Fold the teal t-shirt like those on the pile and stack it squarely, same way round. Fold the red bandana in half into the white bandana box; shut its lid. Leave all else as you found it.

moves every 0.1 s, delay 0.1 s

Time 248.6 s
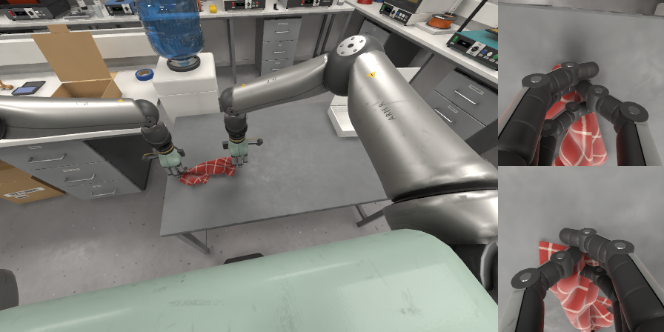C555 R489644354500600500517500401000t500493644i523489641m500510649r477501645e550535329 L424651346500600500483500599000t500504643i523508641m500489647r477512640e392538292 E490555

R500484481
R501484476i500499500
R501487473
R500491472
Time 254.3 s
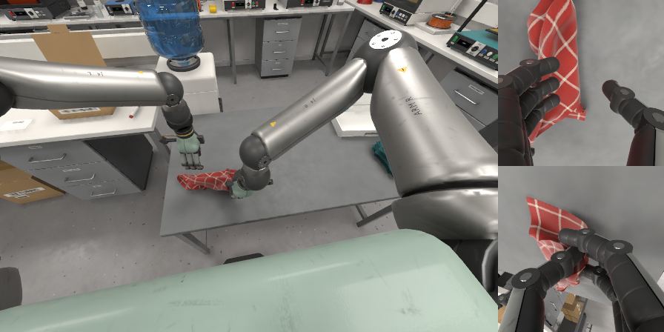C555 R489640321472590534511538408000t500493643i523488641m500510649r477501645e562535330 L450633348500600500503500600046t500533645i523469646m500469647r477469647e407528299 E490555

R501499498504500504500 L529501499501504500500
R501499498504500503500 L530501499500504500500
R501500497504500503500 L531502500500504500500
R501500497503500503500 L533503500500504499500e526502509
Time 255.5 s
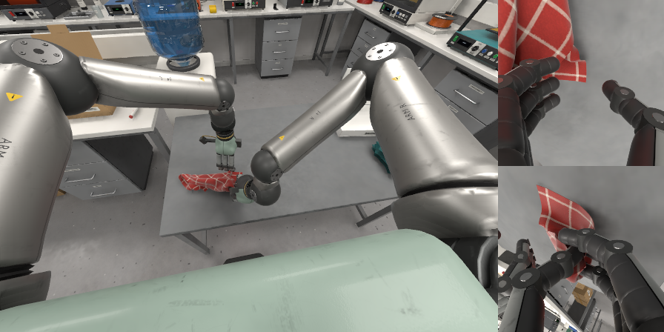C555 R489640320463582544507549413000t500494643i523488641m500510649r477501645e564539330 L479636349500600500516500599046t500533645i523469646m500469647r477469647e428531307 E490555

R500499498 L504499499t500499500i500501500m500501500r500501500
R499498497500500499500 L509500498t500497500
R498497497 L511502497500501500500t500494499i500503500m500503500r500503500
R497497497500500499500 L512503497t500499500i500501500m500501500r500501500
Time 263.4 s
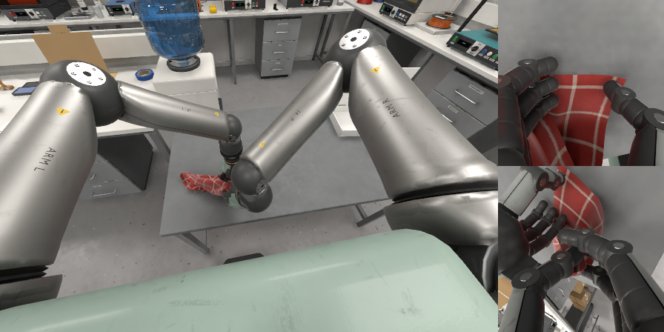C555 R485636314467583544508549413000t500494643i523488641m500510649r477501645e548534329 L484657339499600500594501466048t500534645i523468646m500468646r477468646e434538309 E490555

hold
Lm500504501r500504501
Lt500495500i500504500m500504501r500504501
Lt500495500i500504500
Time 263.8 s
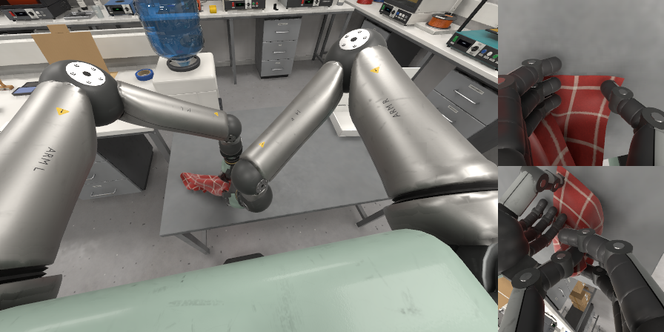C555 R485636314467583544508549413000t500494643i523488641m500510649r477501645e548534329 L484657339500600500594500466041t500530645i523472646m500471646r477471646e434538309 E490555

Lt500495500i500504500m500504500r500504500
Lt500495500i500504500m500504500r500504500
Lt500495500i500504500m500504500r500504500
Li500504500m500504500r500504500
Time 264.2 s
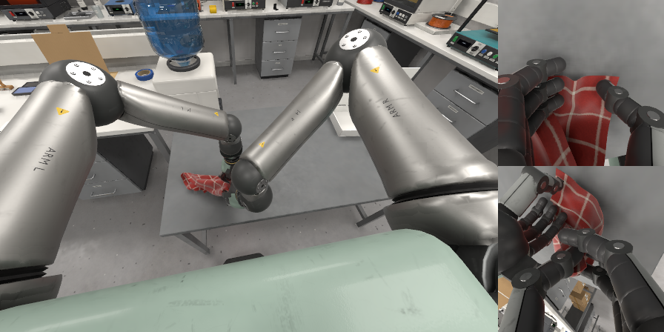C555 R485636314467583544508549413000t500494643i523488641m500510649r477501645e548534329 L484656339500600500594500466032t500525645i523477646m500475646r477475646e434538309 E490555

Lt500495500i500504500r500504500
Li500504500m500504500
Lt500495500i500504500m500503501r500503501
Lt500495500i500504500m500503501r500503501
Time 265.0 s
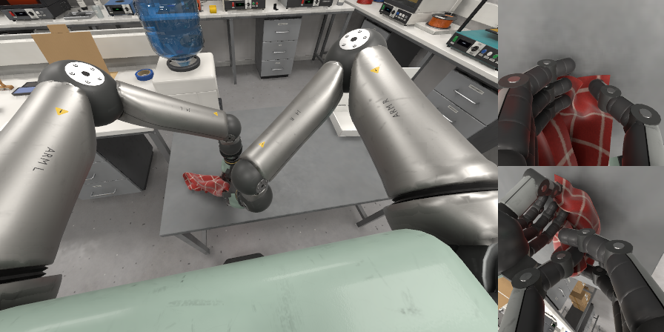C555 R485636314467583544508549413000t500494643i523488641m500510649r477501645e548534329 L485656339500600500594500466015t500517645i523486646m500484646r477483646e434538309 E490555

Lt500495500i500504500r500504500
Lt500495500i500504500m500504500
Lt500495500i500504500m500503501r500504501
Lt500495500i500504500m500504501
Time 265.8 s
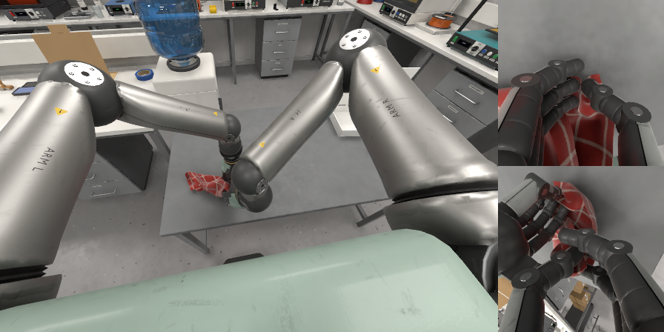C555 R485636314467583544508549413000t500494643i523488641m500510649r477501645e548534329 L485656339501600500594499465000t500509645i523496647m500491646r477492646e433538309 E490555

Lt500494500m500501500r500505500
Lt500499499r500505500
Lm500501499r500505500
L498504499t500489495i500504498m500507498r500503498
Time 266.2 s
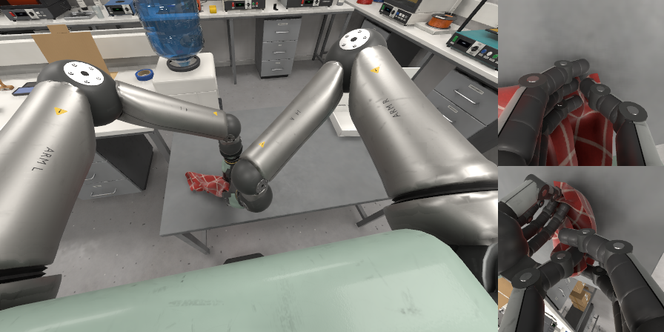C555 R485636314467583544508549413000t500494643i523488641m500510649r477501645e548534329 L485656339501600500594499465000t500508646i523499647m500490647r477497647e433538309 E490555

Lt500480490i500509496m500511496r500507496
Lt500473485i500512494m500515494r500510494
hold
Lt500475485i500505497
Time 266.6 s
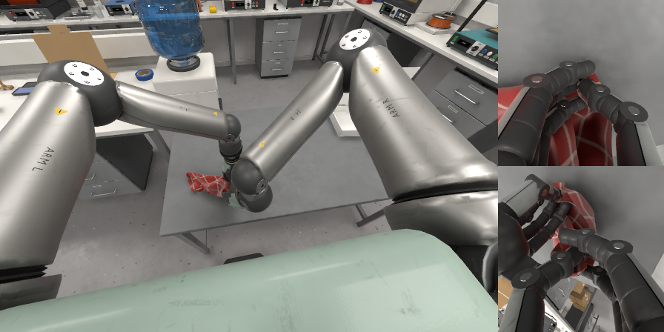C555 R485636314467583544508549413000t500494643i523488641m500510649r477501645e548534329 L485656339501600500594499466000t500505645i523509642m500489647r477503643e433538309 E490555

Lr500503498
hold
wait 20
R499499499 L499498499
R499498499 L499492500
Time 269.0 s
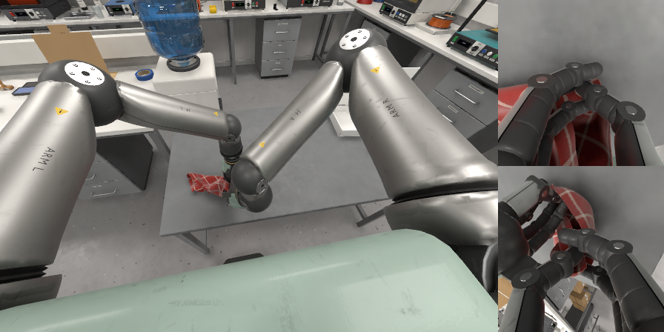C555 R485636314467583544508549413000t500494643i523488641m500510649r477501645e548534329 L485656339500600500594500466000t500503644i523512640m500487647r477507641e433538309 E490555

R500497499 L500486501500499500500
R500497498 L500481501500498500500m500520492
R500497498 L500481501500498500500
R500496499 L500482503500497500500
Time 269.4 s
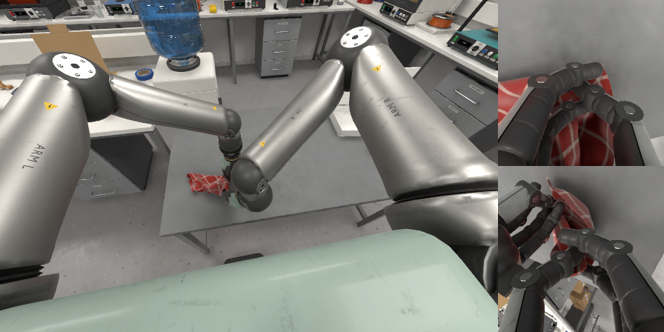C555 R485635314467583544508549413000t500494643i523488641m500510649r477501645e548533329 L485650339500600500595500467000t500500643i523512640m500486648r477507641e432533308 E490555

R500496499 L499483505500496500500
R500497499 L498483507500496500500
R500497499 L498483508500495500500
R500496500 L497483509500494500500
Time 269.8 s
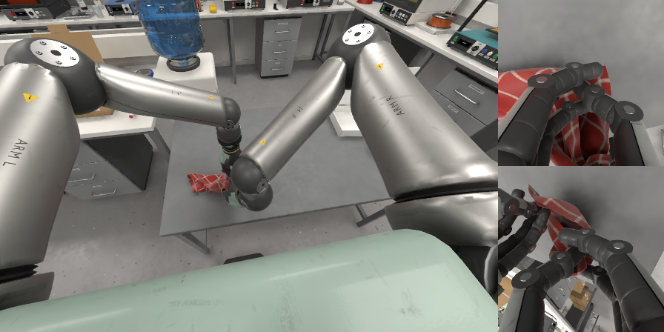C555 R485634314467583544508549413000t500494643i523488641m500510649r477501645e548532329 L484643342500600500596500473000t500500643i523512640m500486648r477507641e432530307 E490555

R500496500 L496484511500493500500
R500496500 L496486513500492500500
R500496500 L496488513500492500500
R500496500 L495489513500492500500
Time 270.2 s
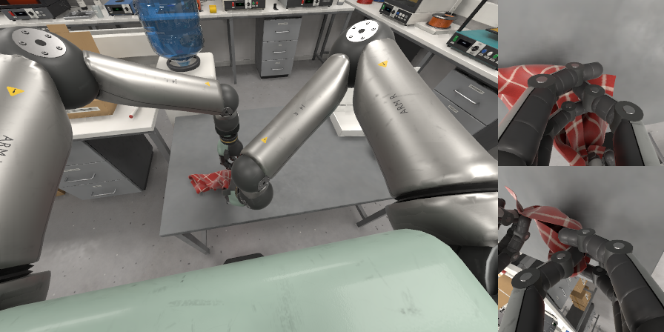C555 R485633315467583544508549413000t500494643i523488641m500510649r477501645e549531329 L482636347500600500599499484000t500500643i523512640m500486648r477507641e431527306 E490555

R500497500 L495491513500492500500
R500498499 L495493512500492500500
R500498499 L496495511501493501500
R500498500 L496496509501495500500
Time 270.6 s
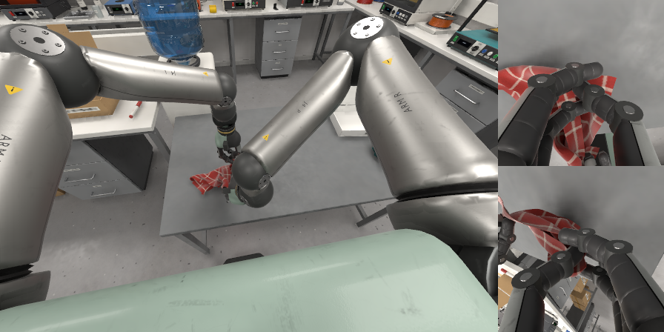C555 R485632315467583544508549413000t500494643i523488641m500510649r477501645e550530328 L480633353500600500600500496000t500500643i523512640m500486648r477507641e432527306 E490555

L498497504500497500500
R500499499
L500499499
hold
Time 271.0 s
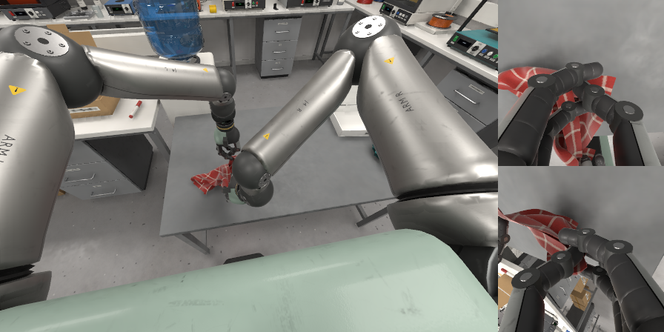C555 R485631315467583544508549413000t500494643i523488641m500510649r477501645e550530328 L480632355500600500600500500000t500500643i523512640m500486648r477507641e432527306 E490555

R500498498
R500495499 L499495501500499500500
R499491500499500499500 L498491503
R498488501 L497487504500499500500
R498486501498501499500 L496486505500498500500
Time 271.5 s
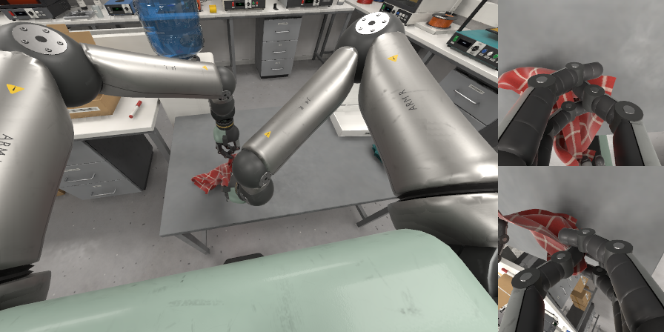C555 R485629316468584543509548413000t500494643i523488641m500510649r477501645e552527328 L479630356500600500600500500000t500500643i523512640m500486648r477507641e433526306 E490555

R498486501498501498500 L496484505
R497484502498500498500e506485496 L496484505500498500500
R497482501 L496481506500498500500
R497481501498500499500 L495480507500498500500
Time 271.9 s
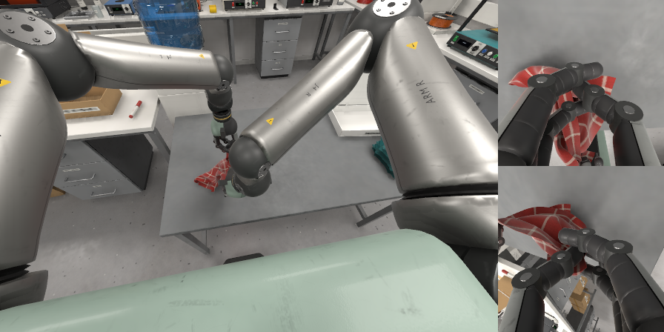C555 R484623317470586541509546412000t500494643i523488641m500510649r477501645e554521326 L477623359500600500600500504000t500500643i523512640m500486648r477507641e433522305 E490555

R497481502498500498500 L496480507500498500500
R496479503498500498500 L495479508501498500500
R496479502498500498500 L495478507500498500500
R496478502 L495477506500497500500t500482488
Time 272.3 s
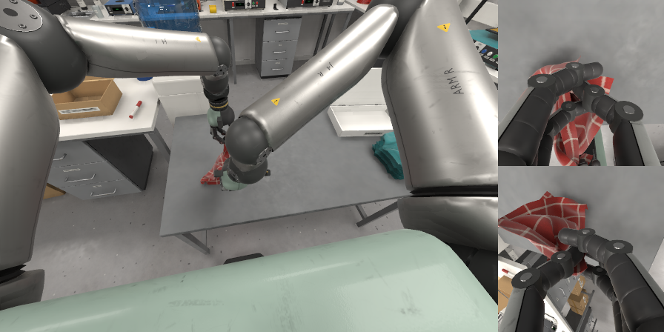C555 R483614318472588539511543410000t500494643i523488641m500510649r477501645e557515324 L475615363500600500600500506000t500500643i523512640m500486648r477507641e434518304 E490555

R496478502499500499500 L495477506
R496478502499500498500 L495477507501498500500
R496476502499500498500 L495476507501498501500
R496477502498500498500e504486492 L495477506501498501500
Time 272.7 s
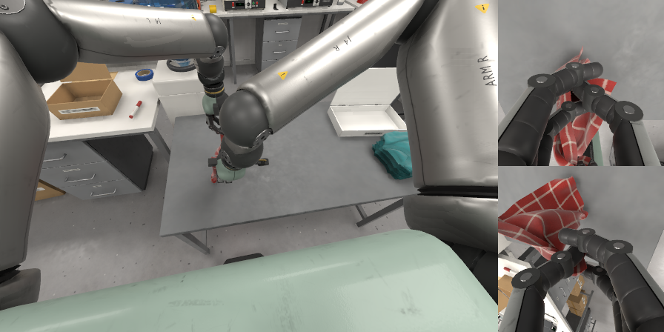C555 R481605319474589537512541410000t500494643i523488641m500510649r477501645e559509321 L473605367500600501599500510000t500500643i523512640m500486648r477507641e436514302 E490555

R496477502 L495477506502498500500
R495477502499501499500 L495477506503498500500
R496478501499501498500 L495478505503498500500
R496478501e501483489 L495479505503498501500
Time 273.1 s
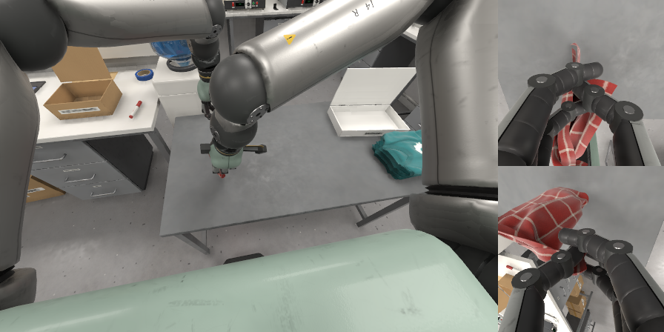C555 R480595321476590535512539409000t500494643i523488641m500510649r477501645e560503318 L471595370500600504599500513000t500500643i523512640m500486648r477507641e436509300 E490555

R496480502500500499500e501479485 L495480505503498501500
R496480501500500499500e500483487 L496479504503499501500
R496481501499500499500e500490492 L496481503503499500500
R496483501499500499500 L497483504503499500500
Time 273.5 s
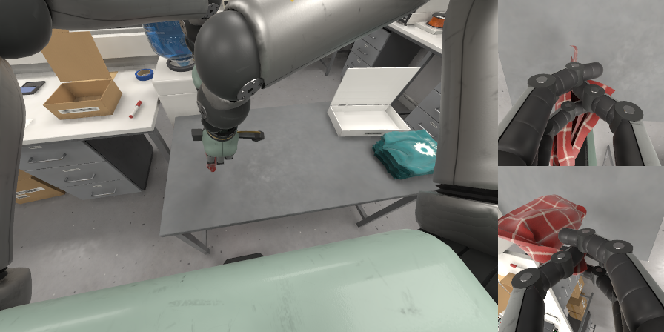C555 R478586322478591535513538408000t500494643i523488641m500510649r477500644e560495312 L469586372499600508599500515000t500500643i523512640m500486648r477507641e437505298 E490555

R497484501500500499500 L497485503503499500500
R497485500500500499500 L497485503503499501500
R497487499 L498487502503499501500
R498489499500500499500 L498489501502499500500
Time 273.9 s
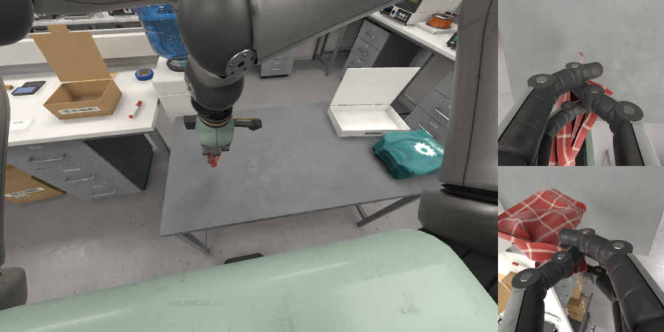C555 R477580323480592534513537408000t500494643i523488641m500511649r477500644e560493310 L468580374498599512599500516000t500500643i523512640m500486648r477507641e438503296 E490555

R499493499 L499493500
hold
hold
hold
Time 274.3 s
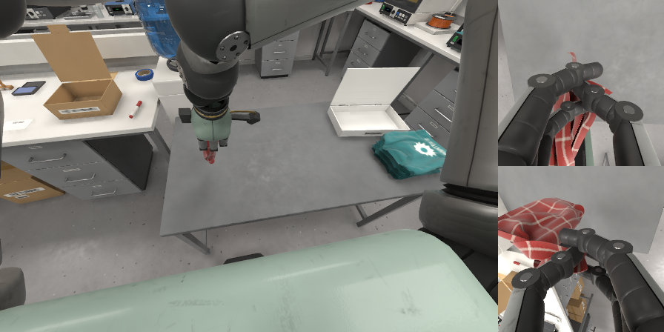C555 R476577323481592534513537408000t500494643i523488641m500511649r477500644e560492310 L467577375498599513599500517000t500500643i523512640m500486648r477507641e438502296 E490555

hold
hold
hold
hold
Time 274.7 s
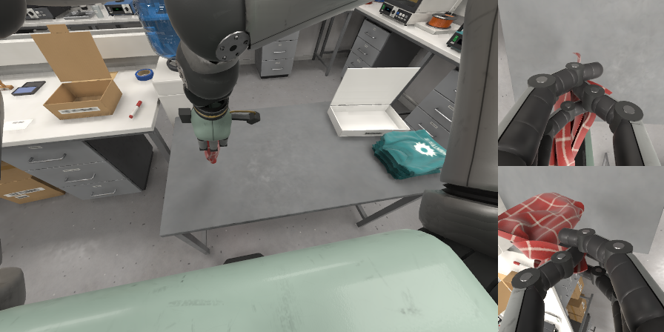C555 R476577323480592534513537408000t500494643i523488641m500511649r477500644e560492310 L467577375498599513599500517000t500500643i523512640m500486648r477507641e438502296 E490555

hold
hold
hold
hold
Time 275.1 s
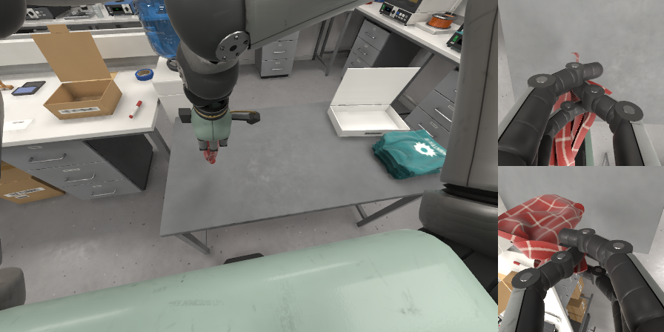C555 R476577323481592534513537408000t500494643i523488641m500511649r477500644e560492310 L467577375498599513599500517000t500500643i523512640m500486648r477507641e438502296 E490555

hold
hold
hold
hold
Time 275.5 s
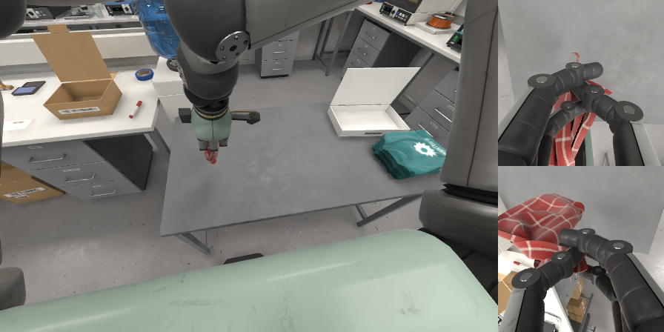C555 R476577323481592534513537408000t500494643i523488641m500511649r477500644e560492310 L467577375498599513599500517000t500500643i523512640m500486648r477507641e438502296 E490555

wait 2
R504499499 L496499498501496500500
R507499500 L493499498502493499500
R509499501499500499500 L492498497502491499500
R509499502 L491499496502490499500
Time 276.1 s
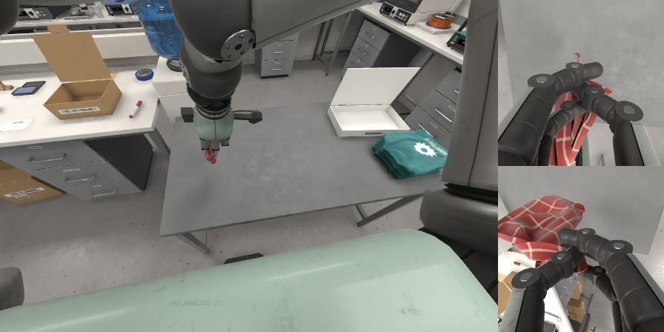C555 R478577323481592534513537408000t500494643i523488641m500511649r477500644e562492310 L465577375498599515597499524000t500500643i523512640m500486648r477507641e434502295 E490555

R510498503499500499500 L491498496502489499500
R511498504499500498500 L490498495502488498500e490497497
R512497505 L489498495502487498500e489494494
R513497505500500499500e511495494 L489498494502486498500e488496496
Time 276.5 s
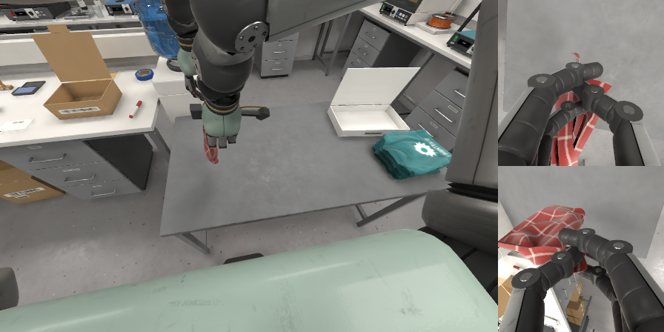C555 R483577325483593533514535407000t500494643i523488641m500511649r477500644e567492310 L462577373497598517592496540000t500500643i523512640m500486648r477507641e429500293 E490555

R513498506500500499500e510491490 L490498494502486497500
R513498507499500498500e509495493 L490498493502485497500
R513499508 L490499493503484497500
R513499510500501499500 L490500493503484497500e488498496
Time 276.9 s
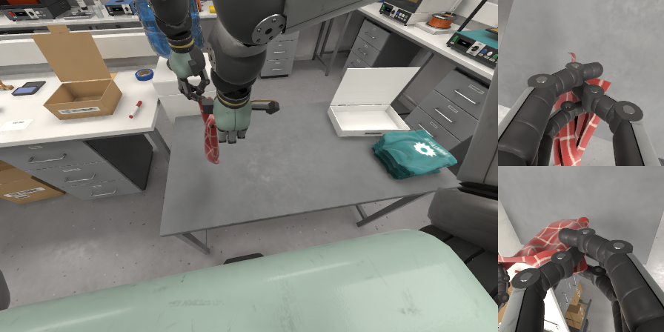C555 R489576329485594532515534407000t500494643i523488641m500511649r477500644e572490307 L457576371497598520580490559000t500499642i523512640m500486648r477507641e421500291 E490555

R513499511501501498500 L491500492503484497500e489495493
R513499512 L491498490503483497500e488497494
R513499514500500498500 L491499488503483497500e485500495
R513499516 L492499488503483496500e484502495
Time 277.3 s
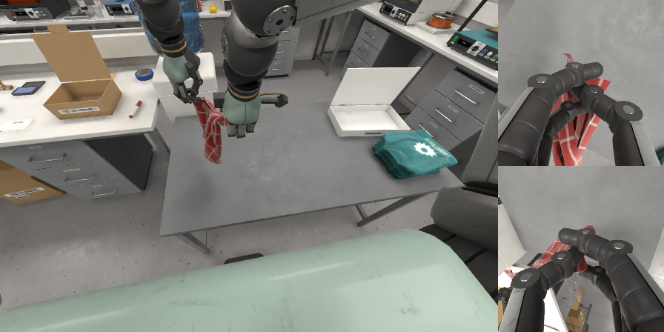C555 R494576335487594532514534407000t500494643i523488641m500511649r477500644e575491307 L453576368496597524562484577000t500499642i523512640m500486648r477507641e415498288 E490555

R512500516501500498500 L493500489503483496500
R511500517 L495500489502483496500
R508499516501501499500 L498499488502484496500e492498494
R507499516500501499500 L498499488503484496500e494494492
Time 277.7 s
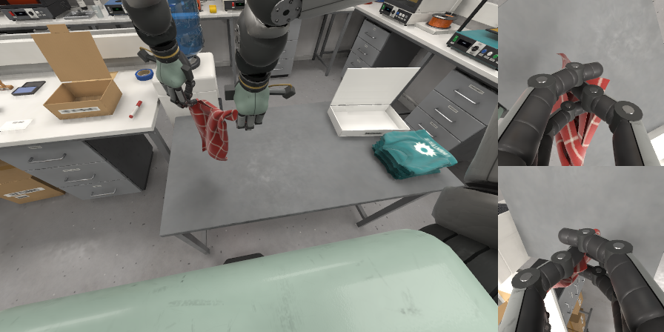C555 R499576342489594533515534407000t500494643i523488641m500511649r477500644e578493307 L451576363495596527540477589000t500498642i523512640m500486648r477507641e409498285 E490555

R506499515500500498500 L499499489503485496500e494496493
R505499515501500498500 L500499489502485495500e493500496
R504499516 L500499490502486496500
R503499516501501499500 L500499490502486496500
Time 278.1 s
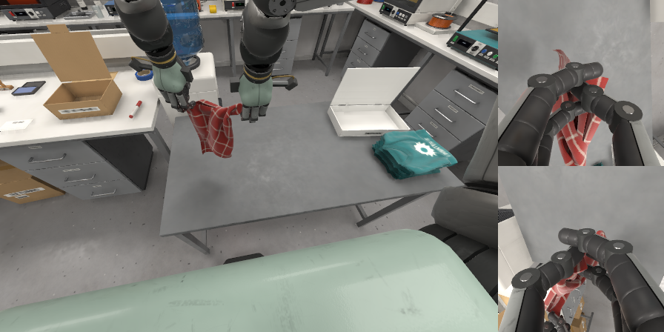C555 R501576350491594533516534407000t500494643i523488641m500511649r477500644e578494308 L450576359495595530517472594000t500498642i523512640m500486648r477507641e406497282 E490555

R503499514 L501500490502487496500
R503499513500500499500 L501499491503489496500
R502499512500500499500 L501499491502490497500e498496496
R501499512501500499500 L501499492502490497500e502492494
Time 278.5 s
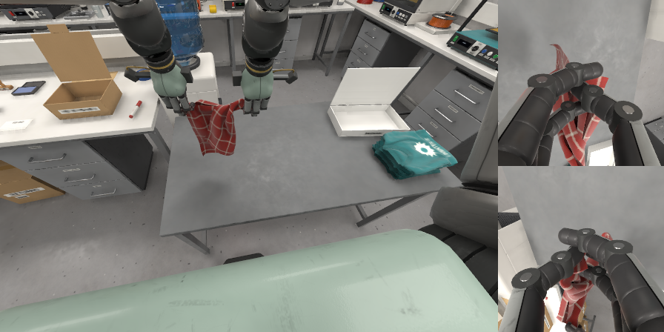C555 R503576357493594533516534407000t500494643i523488641m500511649r477500644e576494309 L450576355495594532497468595000t500498642i523512640m500486648r477507641e403496280 E490555

R501499511501500499500 L501499492502491497500e501495496
R501500509 L501499493501493498500e499499498
L500499496501496499500
R500499501 L500500498
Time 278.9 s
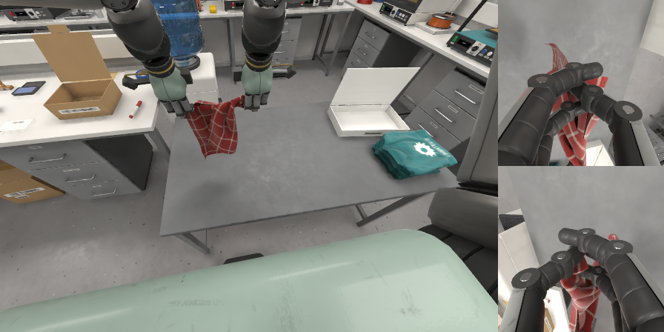C555 R503576361494594534516534407000t500494643i523488641m500511649r477500644e575495310 L451576353494594534485466593000t500498642i523512640m500486648r477507641e403495278 E490555

hold
hold
hold
hold
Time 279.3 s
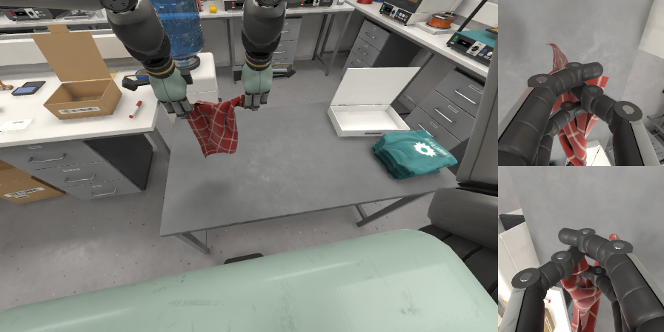C555 R503576362494594534516534407000t500494643i523488641m500511649r477500644e574495310 L451576353494594534485465593000t500498642i523512640m500486648r477507641e403495278 E490555

hold
hold
hold
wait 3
R502501490 L502500490
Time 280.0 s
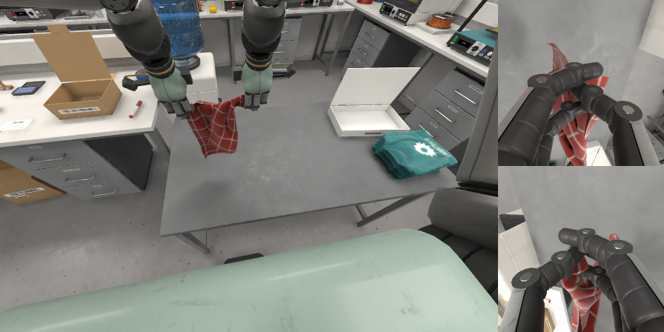C555 R503576362494594534516534407000t500494643i523488641m500511649r477500644e574495310 L451576353494594534485465593000t500498642i523512640m500486648r477507641e403495278 E490555

R503502482 L503502482
R503502479 L503502479
R503503479e503497497 L503503479
R503505480 L503505480
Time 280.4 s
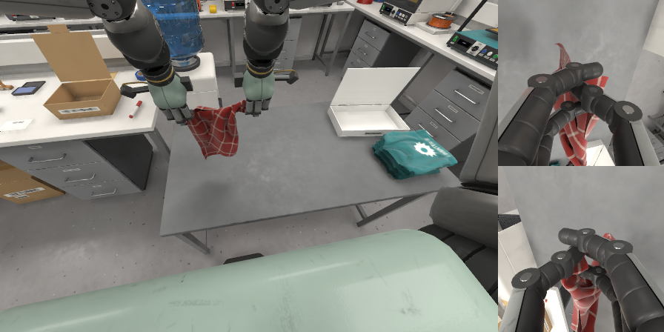C555 R504578354494594534516535408000t500494643i523488641m500511649r477500644e577494309 L452578345494594534485465592000t500498642i523512640m500486648r477507641e400495276 E490555

R502506482 L503506482
R502507483 L503507483
R503508484 L502508484
R502509485 L502509486
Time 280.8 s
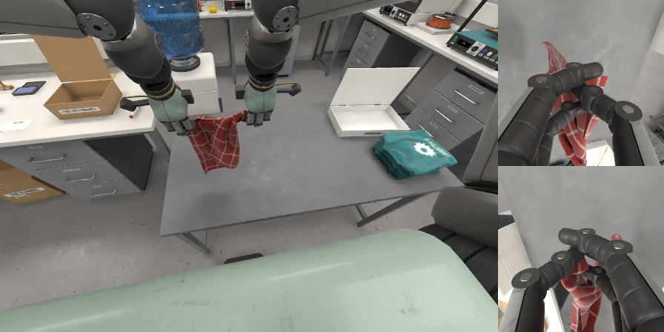C555 R505581347494594534516535408000t500494643i523488641m500511649r477500644e579494309 L453581338494594534485465592000t500498642i523512640m500486648r477507641e398495275 E490555

R501510488 L502510488
R501512492 L501512491
R501513496 L501513496e501504504
R500516501 L500516501e502506507
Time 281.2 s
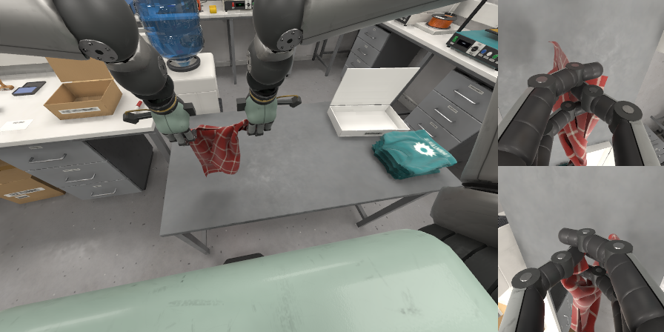C555 R505586343494594534516535408000t500494643i523488641m500511649r477500644e579496310 L454586335494594534484465592000t500498642i523512640m500485648r477507641e397497276 E490555

R500518505 L499518505e502509510
R499520509 L498520510e502512512
R498521512 L498522512e502513513
R498521513 L498520513
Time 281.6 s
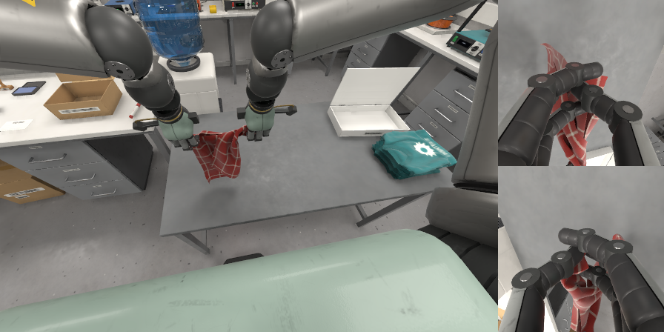C555 R504595347494594534516534407000t500494643i523488641m500511649r477500644e577501314 L453596339494594534485466593000t500498642i523512640m500485648r477507641e398501281 E490555

R498519513500500500500 L498519513
R499519514 L498519514
R498518515 L498519515
R498519516e491511508 L497518516
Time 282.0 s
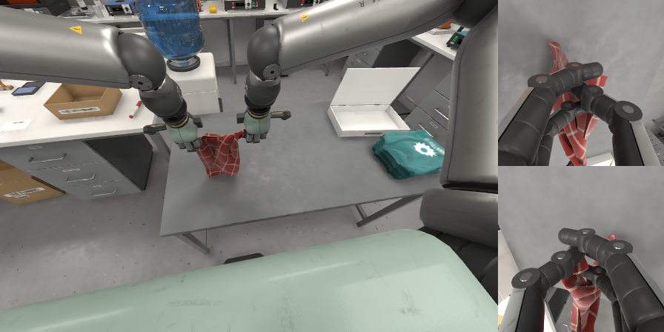C555 R503604354494594533516534407000t500494643i523488641m500511649r477500644e574507318 L452604345494594534485466593000t500498642i523512640m500486648r477507641e399507286 E490555

R497519517 L497518517
R497518518 L497518518
R497517518 L497518518
R498517518 L497517518
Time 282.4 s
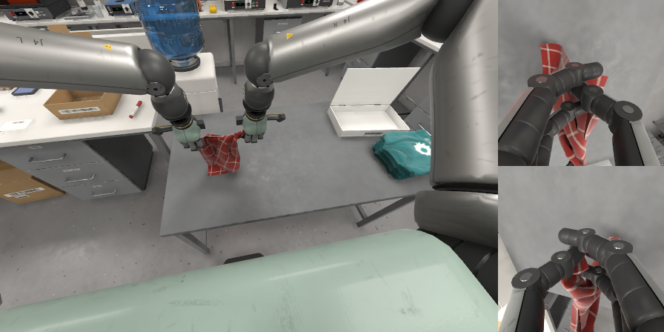C555 R502613362494594533516534407000t500494643i523488641m500511649r477500644e570512322 L451613354494594534485466593000t500498642i523512640m500486648r477507641e401513290 E490555

R498517518 L497517518
R497517518 L497517518
R497518518 L497518518e509513510
R497518517 L498518517e509513510
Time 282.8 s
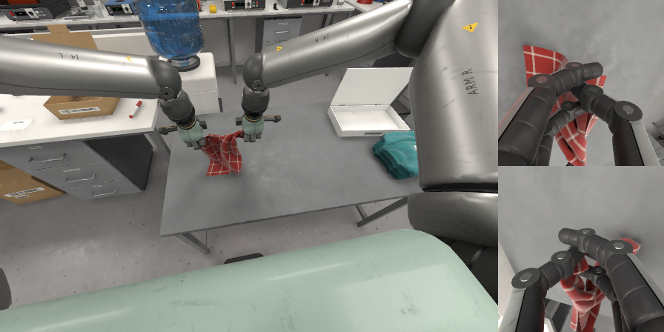C555 R501621371494594533516534407000t500494643i523488641m500511649r477500644e567518325 L449621362494594534485466593000t500498642i523512640m500486648r477507641e404518295 E490555

R498518517 L497518517e508515510
R498517516501500500500 L498517516e508515509
R498517516e492519506 L497517515
R497517515e493524507 L498516515e505521509
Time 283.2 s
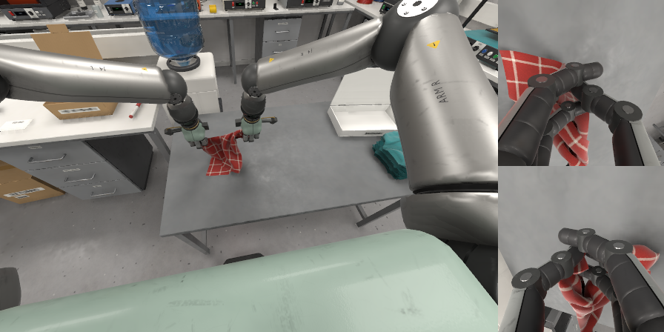C555 R499629378494594533516534407000t500494643i523488641m500511649r477500644e563525327 L448629370494594534485466593000t500498642i523512640m500485648r477507641e408524298 E490555

R497517515e492523506 L498517516e503526509
R498516515 L497517515500499499500
R497515515 L497515514
R497514514 L498514514
